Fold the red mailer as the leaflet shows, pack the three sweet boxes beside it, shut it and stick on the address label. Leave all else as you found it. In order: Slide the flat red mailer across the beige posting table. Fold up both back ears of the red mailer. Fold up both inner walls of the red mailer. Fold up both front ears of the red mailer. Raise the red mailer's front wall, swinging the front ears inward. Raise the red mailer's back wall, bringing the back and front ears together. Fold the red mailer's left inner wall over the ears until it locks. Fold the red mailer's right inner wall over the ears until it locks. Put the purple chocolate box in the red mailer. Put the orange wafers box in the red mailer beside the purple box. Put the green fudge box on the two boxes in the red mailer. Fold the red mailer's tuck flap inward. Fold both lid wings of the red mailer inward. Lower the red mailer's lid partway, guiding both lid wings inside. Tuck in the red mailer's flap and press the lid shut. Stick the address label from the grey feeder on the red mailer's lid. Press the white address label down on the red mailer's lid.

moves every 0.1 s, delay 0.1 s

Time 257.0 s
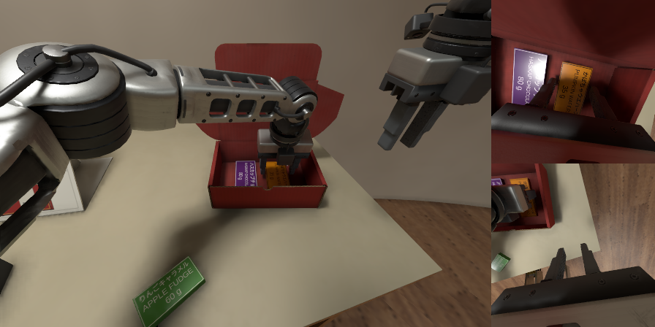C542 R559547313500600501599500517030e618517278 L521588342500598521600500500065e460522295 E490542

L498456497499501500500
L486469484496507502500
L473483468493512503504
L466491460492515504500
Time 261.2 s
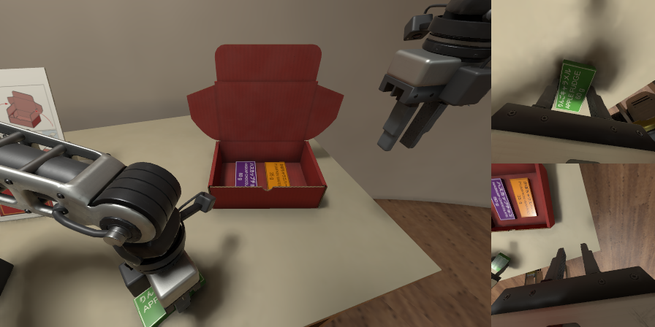C542 R559547313500600501599500517030e618517279 L471595276492599493568500426052e406519285 E490542

L500500500500500500497
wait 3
L500485500
L501471503500499500500
L509467515501491500500
L518469528502481499500
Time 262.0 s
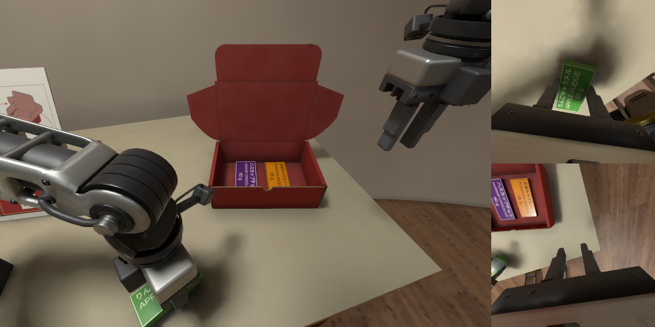C542 R559547313500600501599500517030e618517279 L471589276493599493568500427051e405516283 E490542

L523470534503477499500e516482504
L523471535503477499500e519482504
L524473536503477499500e520485505
L524476538503476498500e522488506
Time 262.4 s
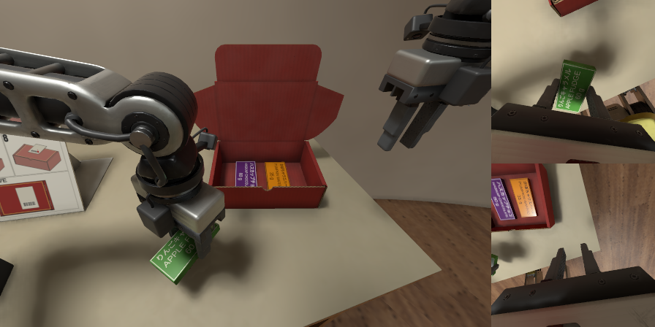C542 R559547313500600501599500517030e618517279 L479575290496600495587501450051e411509284 E490542

L525481540503477498500e524490507
L526487541503477499500
L527493542503479499500
L528497543503482499500
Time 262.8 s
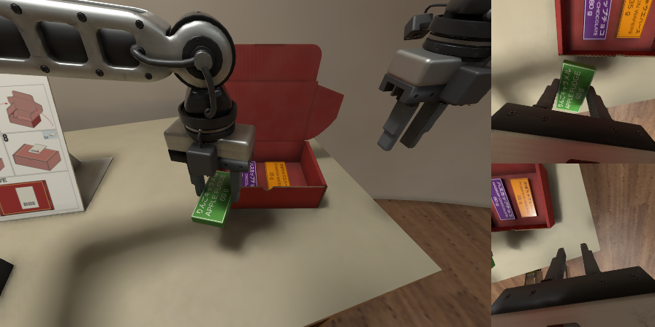C542 R559547313500600501599499517030e618517279 L490567306499600497599501483051e422504288 E490542

L527500544502489499500
L527502544
L527503543
L526503541
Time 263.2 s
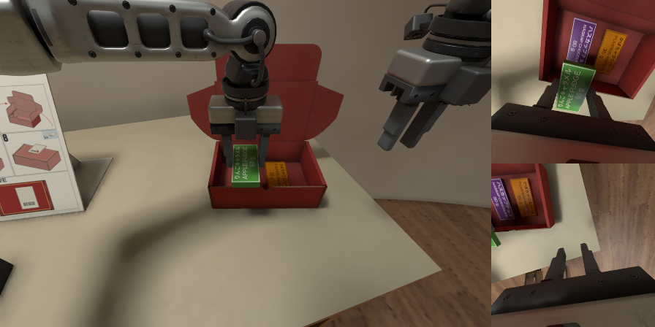C542 R559547313500600501599499517030e618517279 L502566325500600499600500501051e438507292 E490542

L520506533
L514508523
L507506512
hold
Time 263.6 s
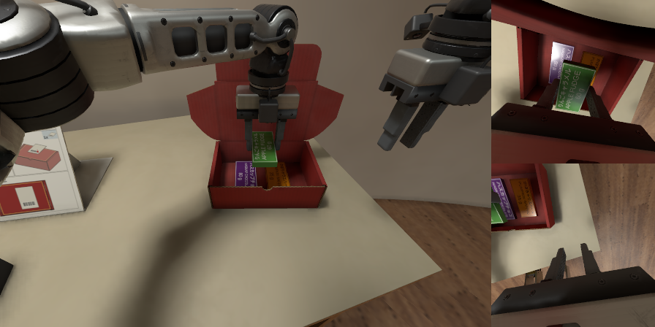C542 R559547313500600501599499517030e618517279 L511568339500600499600500501051e454513294 E490542

hold
hold
L500516501
L501532501501501500500
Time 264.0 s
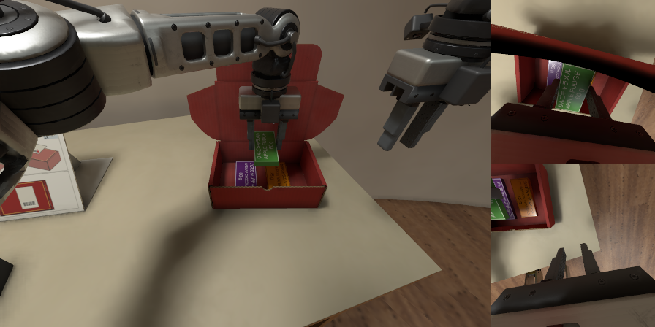C542 R559547313500600501599500517030e618517279 L511569340500600500600500500051e455514294 E490542

L501541500
L501538500
L501531500
L501522500500500500511
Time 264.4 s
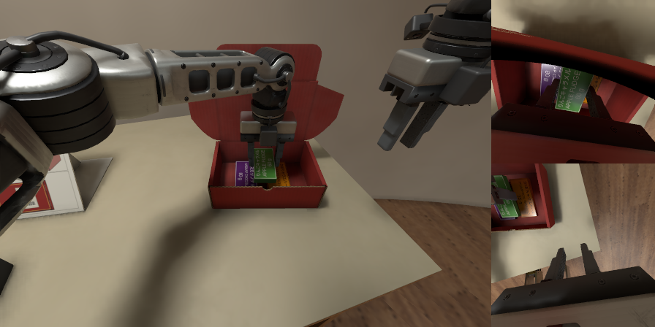C542 R559547313500600501599500517030e618517279 L512584340500600501600500500051e455522296 E490542

L500511500
hold
hold
hold
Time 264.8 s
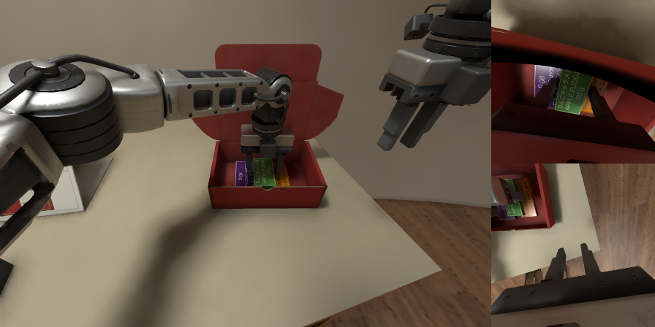C542 R559547313500600501599500517030e618517279 L512590340500600501600500500062e455525296 E490542

L500500500
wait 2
L500484500500500500503
L500468500500500500504
L500461500
L497464498e498478496
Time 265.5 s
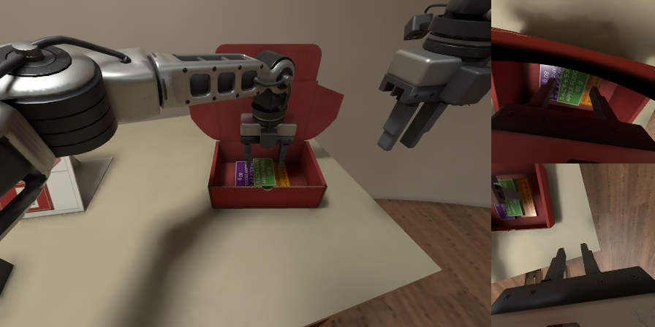C542 R559547313500600501599500517030e618517279 L512581340500600501600500500066e455521296 E490542

L481472489500499500500
L463481480500498500500
L453487476499497500500
L452488475499497500500
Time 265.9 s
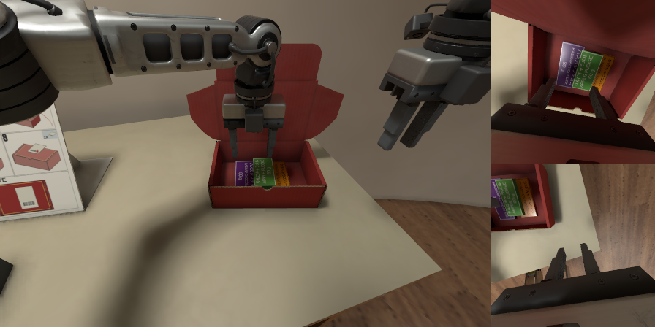C542 R559547313500600501599500517030e618517279 L502570335500600501600500501066e445512294 E490542

L453488474
L452488474500498500500
L452488474499497501500e452488477
L453487475499497501500e455489474
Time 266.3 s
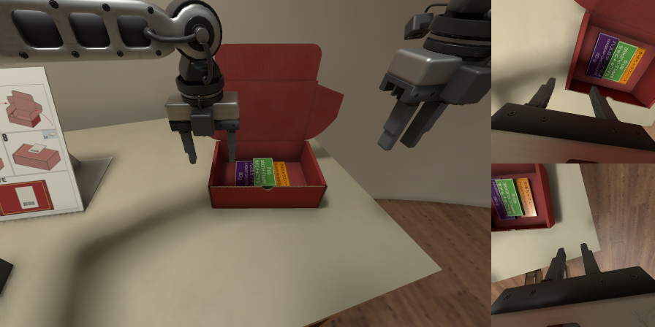C542 R559547313500600501599500517030e618517279 L481565324500600501600499505066e421507288 E490542

L453488475499497500500e456494472
L452488474499497500500e456498469
L452488474500497500500e459500466
L453488475500497501500e461502463
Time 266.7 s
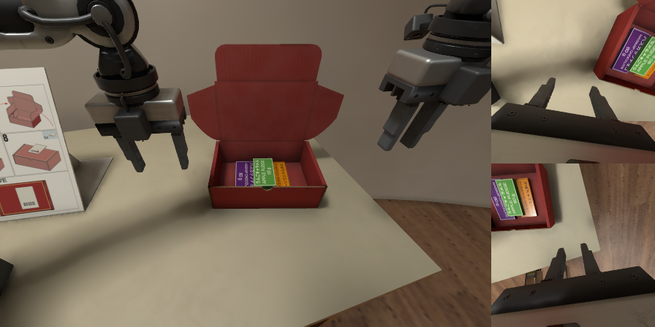C542 R559547313500600501599500517030e618518278 L461560313500600501600500509066e402504276 E490542

L453488475e465504461
L452487475499498500500e467507459
L452487475499497500500e469510457
L452488475499497501500e473512457
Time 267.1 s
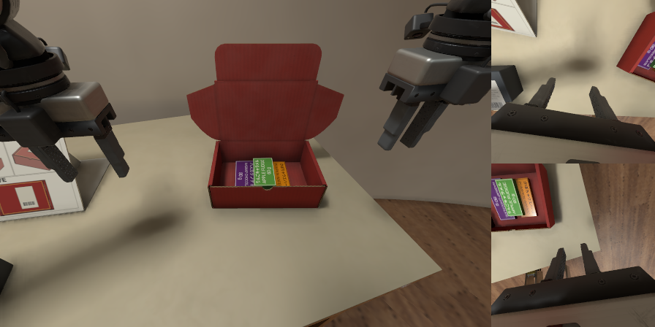C542 R559547313500600501599500517030e618517279 L439553301501600501599499514066e383506255 E490542

L453488475499497501500
L454488476
L462490480
L473493485
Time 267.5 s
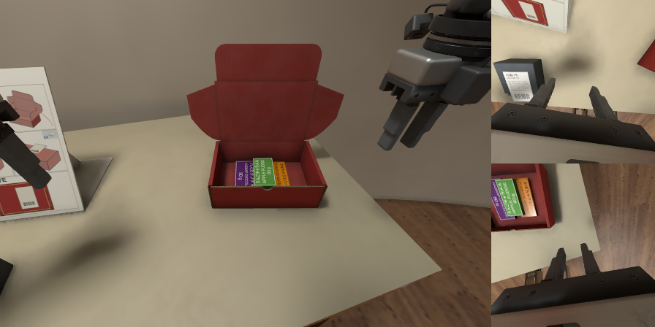C542 R559547313500600501599500517030e618517279 L422549292500600501599499516066e376512241 E490542

L486496492500499501500
L495499498
hold
hold
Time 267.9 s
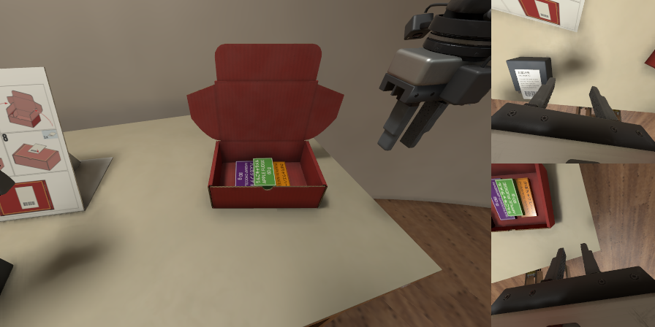C542 R559547313500600501599500517030e618517279 L417547289500600501599500517066e374515235 E490542

hold
B502500494
B503500488
B504500487
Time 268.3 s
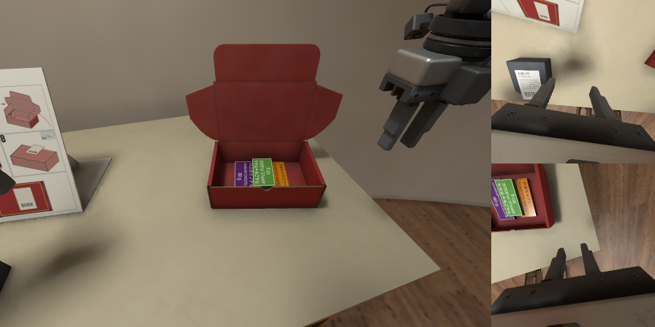C542 R559547313500600501599500517030e618517279 L417548289500600501599500517066e374515234 E490542

hold
hold
hold
hold
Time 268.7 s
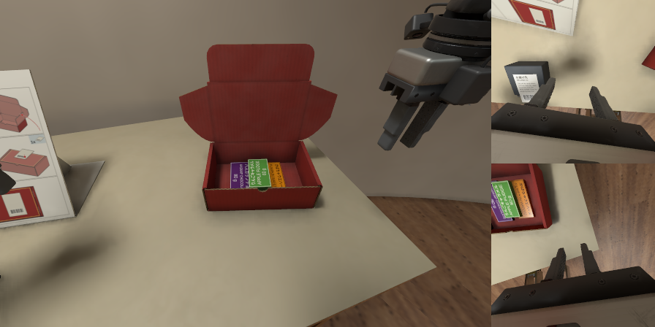C542 R559547313500600501599500517030e618517279 L417548289500600501599500517066e374515235 E490542

hold
R488491511500501504496 L522506507500501497490
R475482522499502508488 L544512514501502493474
R469479528499503510500 L554515518501503492500
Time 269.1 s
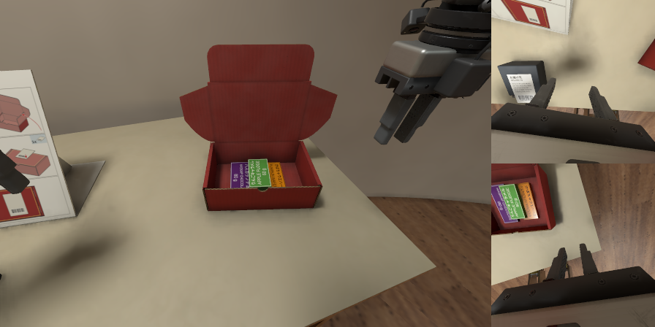C542 R556544316496600501599503516018e617517280 L423549291502600501599498516049e375514237 E490542

R469479527499503510493 L554514518501503491484e514489533
R470479526499502510500 L554513517501503491500e516490533
R470479526499502510496 L554514517501503491485e518493534
R470479527500503510500 L554514517501503491500e520496535
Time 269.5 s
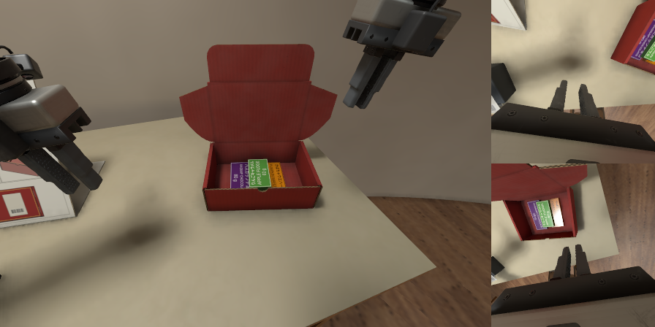C542 R543535327482598498598518512003e608511289 L445555298514599502598486512010e380510251 E490542

R470478527500503510495 L554514518501502491493e522499536
R471478526499503510500 L554514518501502491500e524501535
R471479526499503510500 L554514518501503491500e526503534
R470479527499502510500 L554513517501503491500e528506533
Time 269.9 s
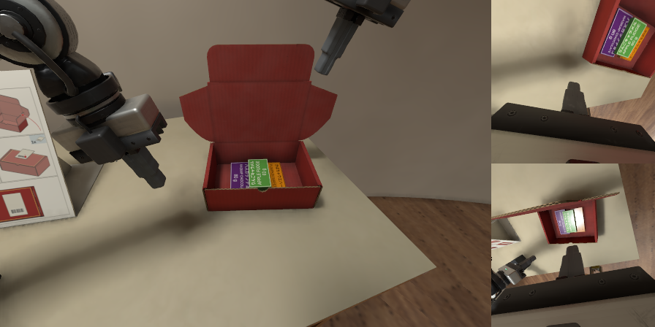C542 R530526339468595498594532507000e598507297 L468561306526596501596474508000e390509267 E490542

R470478527500502510500 L554513517501503491500e530508532
R470479527500503510500 L553514517501503491500e531511530
R471482526500503509500 L551515517501502491500e531513527
R476491521499502507500 L541515514501501493500e526510520
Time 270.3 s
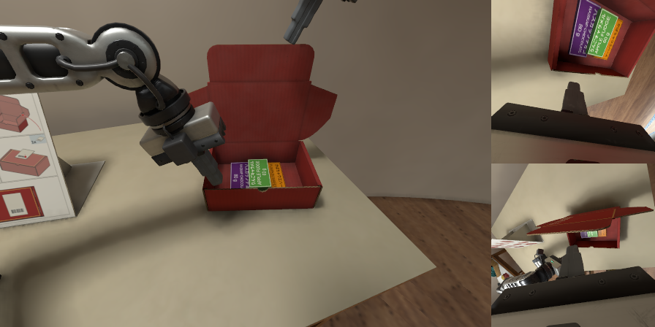C542 R517517350454589498589546504000e586503303 L491567313538593501593462503000e403512280 E490542

R484499515500501504500 L527514509e520508514
R493502508 L513509505
L504503502
R499500500
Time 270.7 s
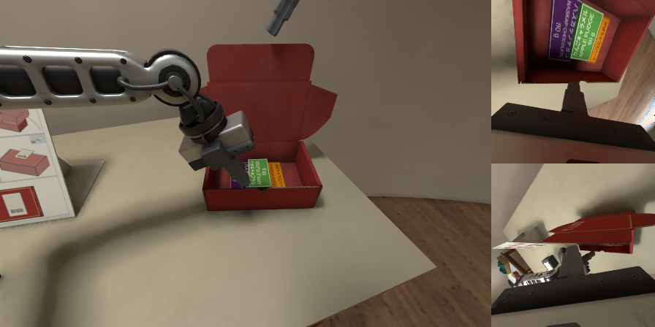C542 R511516355450587499587550502000e578503306 L500572316542591501591458503000e411515287 E490542

hold
R500501500 L500501500
R499507501 L500507500
R498512501 L499513500500500499500
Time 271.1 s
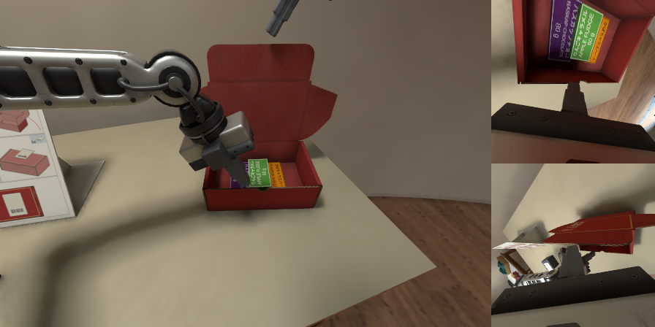C542 R511516356450587499587550502000e578503306 L501572316542591501591458503000e411516287 E490542

R499511492 L499511500
R500506482
R501506480
R501508484
